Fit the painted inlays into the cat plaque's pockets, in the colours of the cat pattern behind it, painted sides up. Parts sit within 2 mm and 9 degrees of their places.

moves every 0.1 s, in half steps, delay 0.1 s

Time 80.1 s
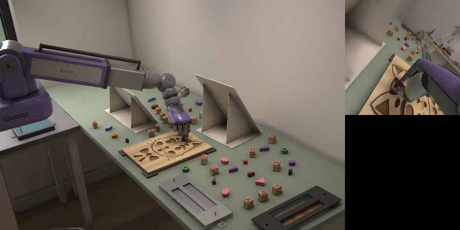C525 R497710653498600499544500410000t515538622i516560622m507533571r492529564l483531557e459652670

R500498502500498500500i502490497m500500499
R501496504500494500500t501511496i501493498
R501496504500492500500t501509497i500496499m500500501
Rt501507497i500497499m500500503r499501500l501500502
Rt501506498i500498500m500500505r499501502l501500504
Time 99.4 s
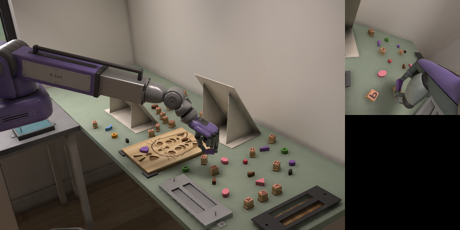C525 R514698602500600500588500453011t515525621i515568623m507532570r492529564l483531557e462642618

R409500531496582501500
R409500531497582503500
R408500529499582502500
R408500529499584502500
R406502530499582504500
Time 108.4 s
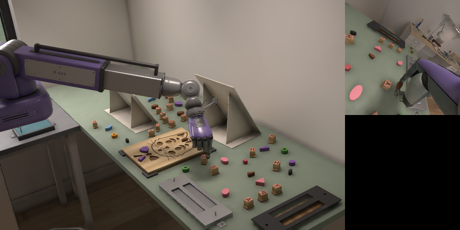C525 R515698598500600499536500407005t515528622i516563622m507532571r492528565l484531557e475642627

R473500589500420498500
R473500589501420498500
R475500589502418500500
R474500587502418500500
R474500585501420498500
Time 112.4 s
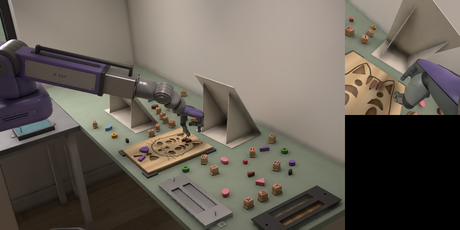C525 R511699636503600499589498546015t515522622i516572623m507533579r492530571l483531563e462643624

R577496404500492502500i499501500m500502504r500501503
R576504407500492502500m500501503r500501503l500501502
R571512414500494502500m500501503r499501503l500501502
R557522430500496502500m500501503r499501503l500501502
R539530451500496502500m500501502l500501502
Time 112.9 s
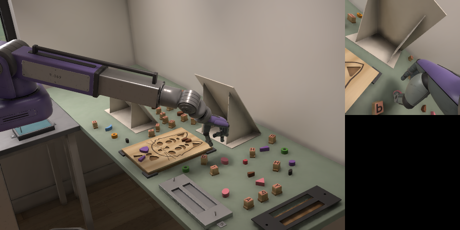C525 R530701614500600501586500552017t515522622i515573623m507535585r491531576l482532567e484645602

R520532472m500501501l500501502
R508528490r500500501l500501502
R501516498
hold
Rl500500501
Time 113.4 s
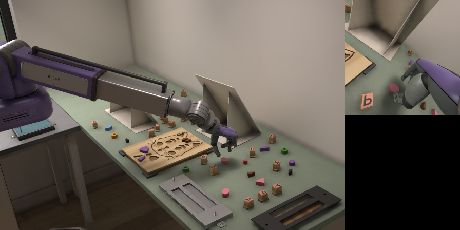C525 R533707610500600500585500553017t515522622i515573623m507536586r491532578l482533569e488651599

hold
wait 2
R498514500
R499532502
R499538502
R498534500
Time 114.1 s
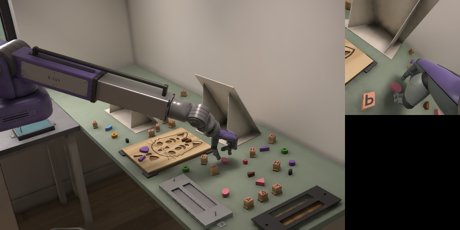C525 R533713610500600500585500552017t515522622i515573623m507536586r491532578l482533570e488655599

R498520500
hold
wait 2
Rt500503500i500499500l501500501
Rt500505500i500495500
Ri501492500
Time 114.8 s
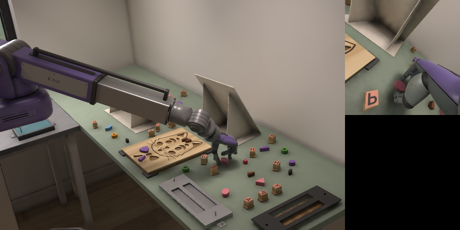C525 R532716610500600500585500553016t515524622i515572623m507536586r491532579l482532570e488658599

Rt500504500i501492500l500500501
Rt500504500i500498500
Rt500504500i500498500
Rt499500500i500499500
Rt500504499i501494499m500500499r500499498l501500500
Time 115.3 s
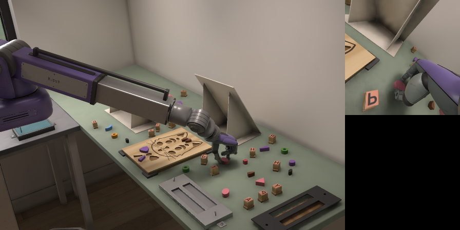C525 R532716610500600500585500553007t515529622i515565623m507536586r491532579l482532570e488658599

Rt501508497i502490498m500499496r501499496l501499497
Rt502512496i502488497m500498496l502499496
Ri501490498m500498496r500499496l502499496
Rm500498496r500499496l502499496
Rt501510497m500499496r500499496l501499496
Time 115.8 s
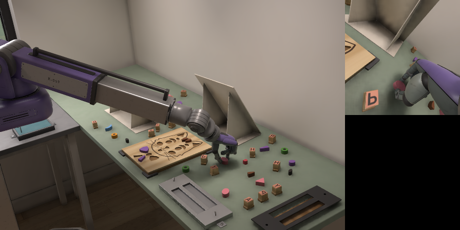C525 R532716610500600500585500553004t516530621i516564622m507534582r492530575l483531566e488658599

Rm500499496r500499496l501499496
Rm500499496r500499496l501500497
R498486500m500499496r500499496l500500497
R498468500m500499496r500499496
R485446506m500499496r500499496l500500498
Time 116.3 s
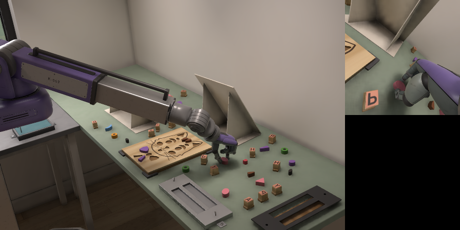C525 R532714610500600500585500552003t516529622i516563622m507532575r492529569l484530560e488655599

R462426514500496498500m500500496r500499496
R431428528500492498500
R403448539500488500500m500501498r500500497l500501499
R382474548500484500500
R376490550502484500500
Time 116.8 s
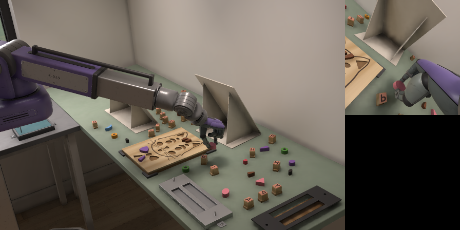C525 R516699617501600500582499558003t516529622i516563622m507532571r492528566l483530557e469642605

R376502550502484501500
R378512549502484501500m500500499r500501498
R397526542500486502500
R425542531500490502500
R455550519
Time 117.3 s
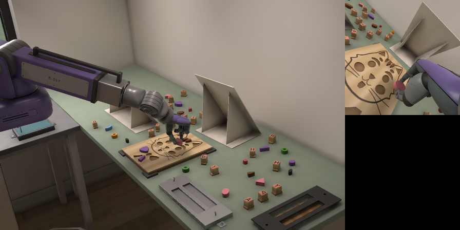C525 R487702629502600500574499568003t516529622i516563622m507533570r492529564l483531556e444646613

R481544507
R496528501
R500514500
hold
hold
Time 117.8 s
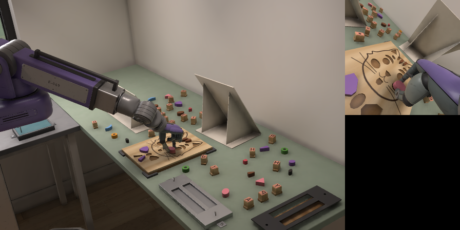C525 R483710630501600501573499569003t516529622i516563622m507533570r492529564l483531556e443651614

hold
hold
R500502500
R500506500
R498508500
R498506499
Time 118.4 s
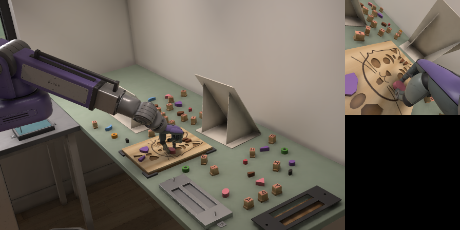C525 R483712630501600501573499569003t516529622i516563622m507533570r492529564l483531556e443652614

hold
R500500500
hold
Rt501508498i501493499
Rt500503499i500498499
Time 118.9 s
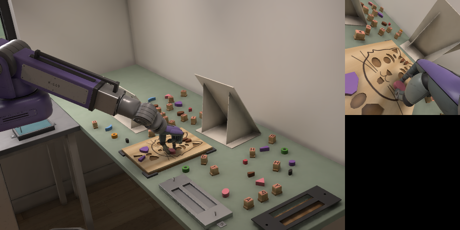C525 R483712630501600501573499569004t516529622i516563622m507533570r492529564l483531556e443652614

Rt500499500i500501500r500500499
Rr500500499
Ri500501500r499500500
Rt500499500i500501500r499500500
R500496500t500497500i499503501r500500499
R500478500t500493500i499509500m500500504r500500503l500499504
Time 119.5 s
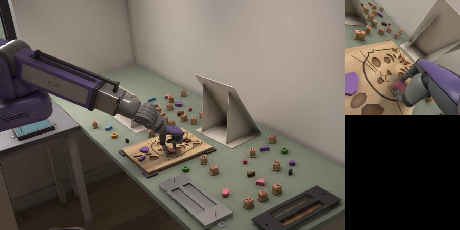C525 R483712630501600501573499569008t515527622i515565623m507533570r492529565l483531556e443652614

R500458506500502500500t500491500i500511500m500501505r500501507l500500505
R502444532500514500500t500489500i500512500m500502511r499501505l500501509
R506440565500528500500m500501506r500500503l500501506
R509454595500540500500t500497500m500501504r500501503l500500506
R512476614500550500500m500501506r500501503l500500505
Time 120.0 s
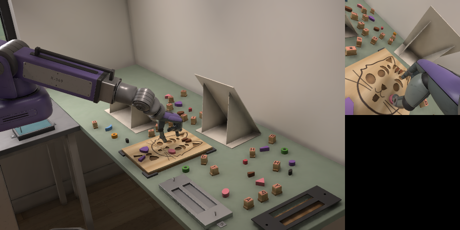C525 R485699642500600500584500555027t515514622i515579623m507534580r492529572l482531565e440641627

R513492627500554500500r499501503
R512498629500556498500r499501503
R510498629501556498500m499501503r499501503l500501502
R510498629501554498500m499501502r500501502
R509498628501554498500l500501502
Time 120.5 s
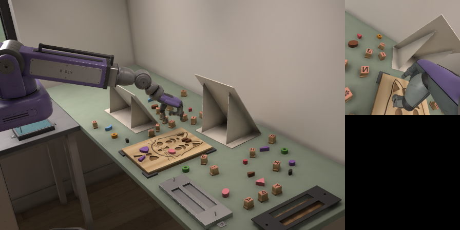C525 R488698676500600500600500508028t515515622i515580623m506536586r491531578l482531569e437640663

R509498628501556498500
R509498628502556500500
R509498628500554500500
R507498626500554500500
R507500626502556500500
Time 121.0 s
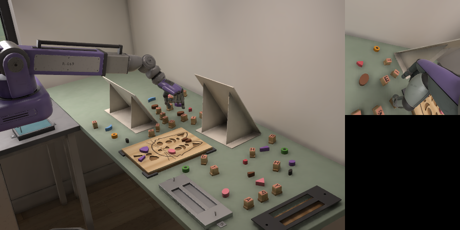C525 R490698709501600499592499460028t515515622i515580623m506536587r491532578l482532570e442642704

R507500626502556500500
R507500624500556502500
R506502622500554502500
R505508618502552501500
R504522598502544501500
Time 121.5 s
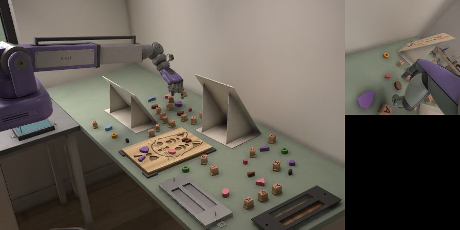C525 R491699742501600499561499420028t515515622i515580623m506536587r491532578l482532570e454644745

R504532571502534501500
R503534538500520502500
R501530514
R500518502
R500504498502500500500
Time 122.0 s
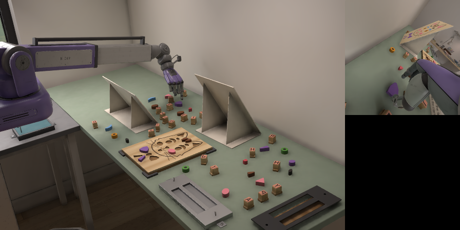C525 R492707753500600499547499412028t515515622i515580623m506536587r491532578l482532570e459651758

hold
R499498496
hold
hold
hold
R499496496
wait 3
R500516498
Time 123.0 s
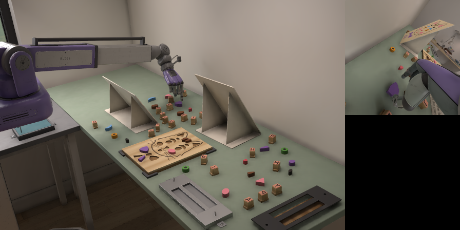C525 R492707753500600500546500411028t515515622i515580623m506536587r491532578l482532570e459651758

R501532498
R501538498
R499532496
R499518496
hold
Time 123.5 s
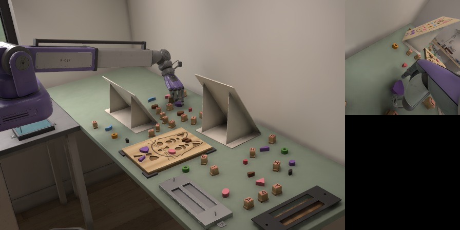C525 R492715753500600500547500411028t515515622i515580623m506536587r491532578l482532570e459658758

R500498498
hold
Rt500501500i500503500
Rt500505500i500500499
Rt500508500i500496500
Rt500504500i500492500
Rt500501500i500495500
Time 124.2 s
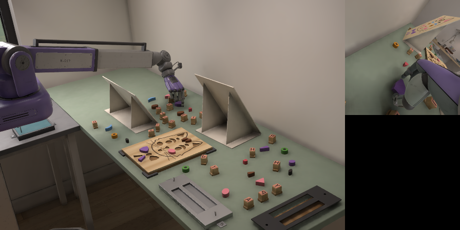C525 R492715753500600500546500411022t515520622i515578623m506536587r491532578l482532570e459658758

Ri500495500
Ri500496500
Rt500503500
Rt500501500
Rt500505499i500493499m500500499r500499499l501500500
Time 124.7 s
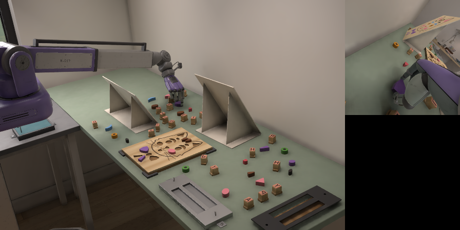C525 R492715753500600500546500411018t515521622i515572623m506536587r491532578l482532570e459658758

Rt501508498i501489498m501498496r500499496l501500497
Rt501506499i501492499l502499496
Rt501508498m500498496r500499496l502499496
Rt500509498m500498496r500499496l501499496
Ri501493499m500498496r500499496l501499496
